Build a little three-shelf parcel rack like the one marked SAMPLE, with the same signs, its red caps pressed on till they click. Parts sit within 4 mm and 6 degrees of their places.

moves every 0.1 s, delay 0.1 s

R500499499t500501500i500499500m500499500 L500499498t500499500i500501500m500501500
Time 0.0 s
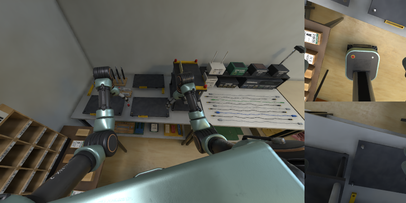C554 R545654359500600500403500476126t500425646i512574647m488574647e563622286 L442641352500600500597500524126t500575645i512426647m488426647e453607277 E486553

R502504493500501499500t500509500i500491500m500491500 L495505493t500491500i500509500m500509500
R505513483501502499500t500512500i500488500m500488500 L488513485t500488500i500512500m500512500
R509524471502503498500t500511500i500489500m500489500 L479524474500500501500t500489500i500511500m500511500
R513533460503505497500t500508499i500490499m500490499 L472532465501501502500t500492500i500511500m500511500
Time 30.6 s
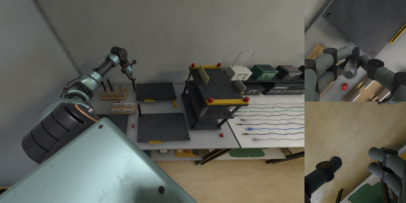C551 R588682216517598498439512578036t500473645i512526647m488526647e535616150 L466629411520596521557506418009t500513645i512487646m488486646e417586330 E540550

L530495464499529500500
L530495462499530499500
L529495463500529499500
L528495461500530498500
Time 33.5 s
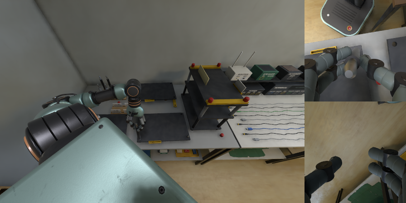C551 R588682216517598498439512578036t500473645i512526647m488526647e535616150 L480636316499594465402506519009t500513645i512487646m488487646e405592315 E540550

hold
hold
hold
L498502497503500500500
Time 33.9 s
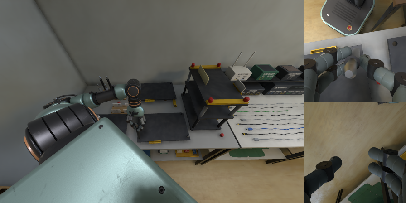C551 R588682216517598498439512578036t500473645i512526647m488526647e535616150 L480636317499594465402506519009t500513645i512487646m488487646e405593315 E540550

L498506496505500500500t500490496i500508497
L498508497
L500508498
L500509499
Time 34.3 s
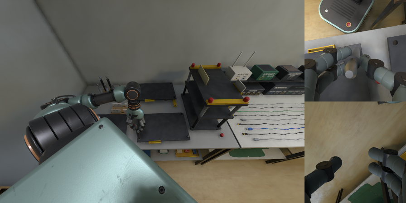C551 R588682216517598498439512578036t500473645i512526647m488526647e535616151 L479639316499595470402505519009t500513645i512487646m488487646e404593313 E540550

L500511499
L500512499
L500511499
L500506499501500500500
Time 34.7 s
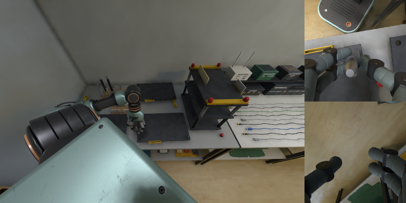C551 R588682216517598498439512578036t500473645i512526647m488526647e535616150 L479644316499595469402505519009t500513645i512487646m488487646e406600308 E540550

L500502500
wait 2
Lt500492497i500506498m500507498
Lt500497499i500502499m500502499
Lt500501500i500499500m500499500
Lt500502500i500498500m500498500
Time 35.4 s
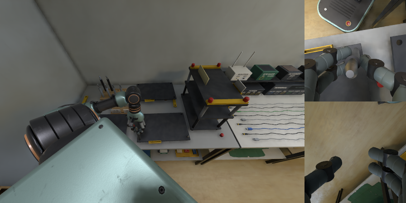C551 R588682216517598498439512578036t500473645i512526647m488526647e535616151 L479645316499595470402505519010t500514645i512486646m488486646e406600307 E540550

Lt500503500i500497500m500497500
L500500499t500504500i500496500m500496500
Lt500511500i500489500m500488500
Lm500491500
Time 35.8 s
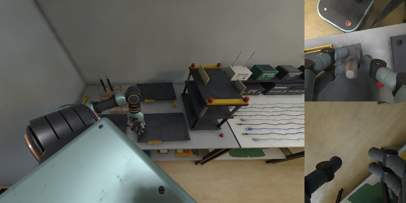C551 R588682216517598498439512578036t500473645i512526647m488526647e535616150 L479645316499595470402505519018t500518645i512483646m488482646e406600307 E540550

Li500493500
hold
hold
hold
L500497499
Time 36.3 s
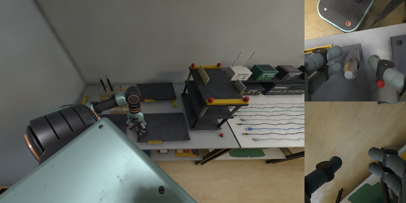C551 R588682216517598498439512578036t500473645i512526647m488526647e535616150 L479645316499595470402505519035t500526645i512474646m488474646e406600307 E540550

L500486499
L500473500499500501500
L500462500499500502500
L500457503500500502500
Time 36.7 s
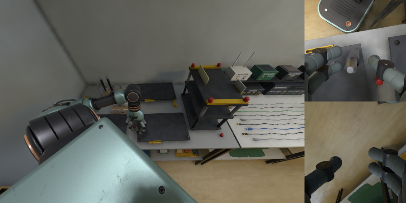C551 R588682216517598498439512578036t500473645i512526647m488526647e535616151 L479637316498595469402504519035t500526645i512474646m488474646e404591315 E540550

L498462519502499503500
L494469537503497505500
L489478551505495505500
L485483558506494505500
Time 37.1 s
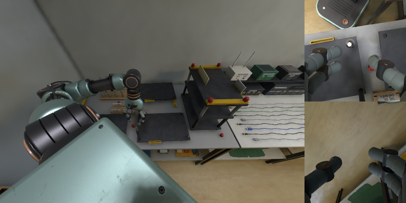C551 R588682216517598498439512578036t500473645i512526647m488526647e535616151 L477623326494596472401499516035t500526645i512474646m488474646e404577325 E540550

L481485561507493505500
L480485559507493504500
L477484559508493503500
L475484558509493502500
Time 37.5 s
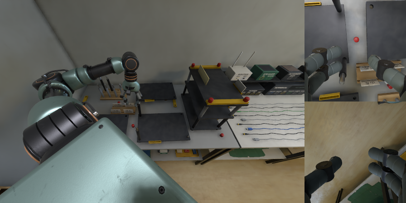C551 R588682216517598498439512578036t500473645i512526647m488526647e535616150 L469617352491598481401491506035t500527645i512474646m488474646e405569328 E540550

L473483557509493502500
L471483556509493502500
L470483553509492501500
L470483548509493500500
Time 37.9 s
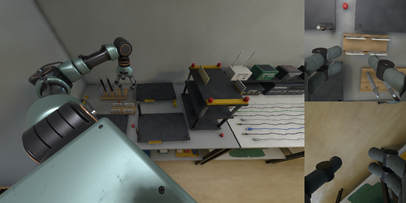C551 R588682216517598498439512578036t500473645i512526647m488526647e535616150 L458610376490599491401489494035t500527645i512474646m488474646e405566330 E540550

L476486536507495500500
L483489523505496501500
L492494510503498501500
hold
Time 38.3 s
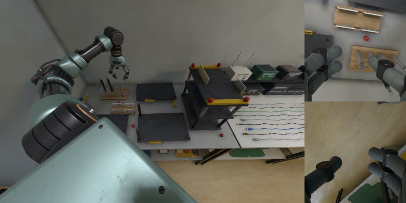C551 R588682216517598498439512578036t500473645i512526647m488526647e535616150 L448605390490600498402490485035t500527645i512474646m488474646e407566331 E540550

L501499499
hold
hold
hold
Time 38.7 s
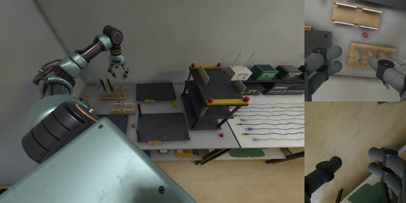C551 R588682216517598498439512578036t500473645i512526647m488526647e535616150 L448605391490599499402490485035t500527645i512474646m488474646e407567331 E540550

L500499498
R500501499 L500501498
R500506499e500506500 L500505498e498503499
R500513499e500514500 L501512498e499512500
R500520499e500520500 L501519498e499519500
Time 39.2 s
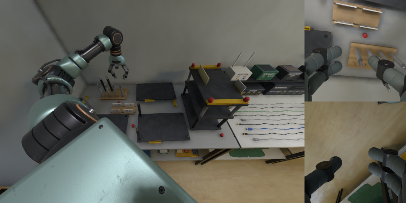C551 R588683216517599498439512578036t500473645i512526647m488526647e535617151 L448605391490599499402490486035t500527645i512474646m488474646e406567331 E540550

R500524499e499521501 L500523499e499520499
R500525499e499522501 L500524499e499520499
R500523499e500521501 L500522499e499520499
R500520499e500520500 L500519499e500520500
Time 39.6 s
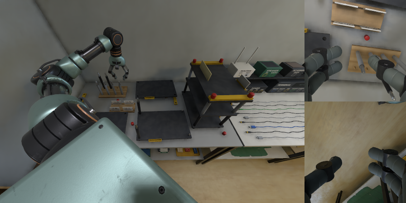C551 R588684216517598498439512578036t500473645i512526647m488526647e535617151 L448607390490600499402490486035t500527645i512474646m488474646e406567330 E540550

R500520499e500520500 L500518499e500519500
R501519499e501520499 L500517498e500519500
R501519499e501520499 L500518498e500519500
R500519499e500521499 L501519499e500521500
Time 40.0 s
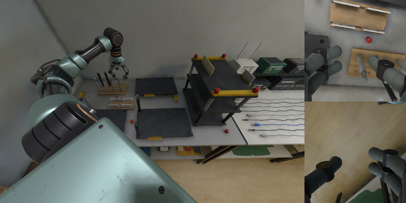C551 R588684216517598498439512578036t500473645i512526647m488526647e535618151 L448607390490599499402490486035t500527645i512474646m488474646e406567330 E540550

R500520499e500521500 L501519499e500521500
R500520498e500521500 L500519499e500520500
R500521499e500521500 L500519498e500520500
R500520499e500521500 L500519499e500520500
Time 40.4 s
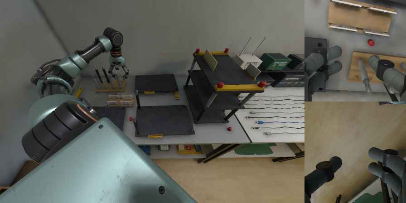C551 R588684216517598498439513578036t500473645i512526647m488526647e535618151 L448607391490600499402490486035t500527645i512474646m488474646e406567330 E540550

R500516499e501520499 L500515499e500520500
R500510499e502517497 L500510499e501518501
hold
hold
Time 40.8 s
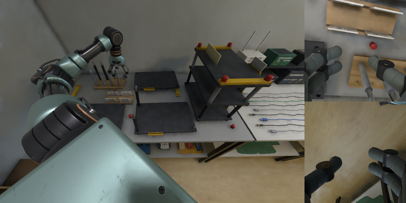C551 R588682216517598498439512578036t500473645i512526647m488526647e535616150 L448605391490600499402490486035t500527645i512474646m488474646e406566330 E540550

hold
hold
hold
L493494508502498500500
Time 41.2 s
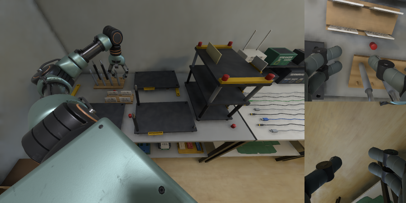C551 R588682216517598498439512578036t500473645i512526647m488526647e535616150 L448605391490600499402490486035t500527645i512474646m488474646e406566330 E540550

L484488519505496499500
L473482531507493499500
R500500499 L466478537509491499500
L461478541510489498500
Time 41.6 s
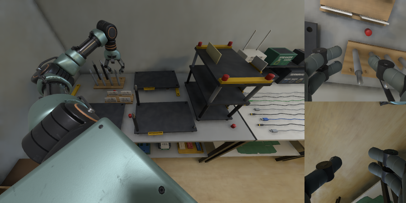C551 R588682216517598498439512578036t500473645i512526647m488526647e535616150 L438598403491599507403493476035t500527645i512474646m488474646e408565332 E540550

L457480542511489499500
L453486543511488499500
L453492542511488500500
L453497540512488501500
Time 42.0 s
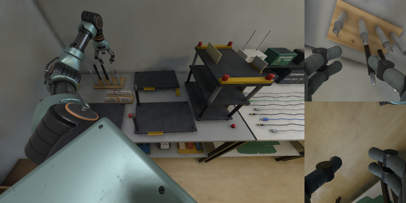C551 R588682216517598498439512578036t500473645i512526647m488526647e535616150 L419593421492598520409500459035t500527645i512474646m488474646e414567337 E540550

L455501538512489501500
L464503529510491501500
L477504519507494501500
L488502509504497502500
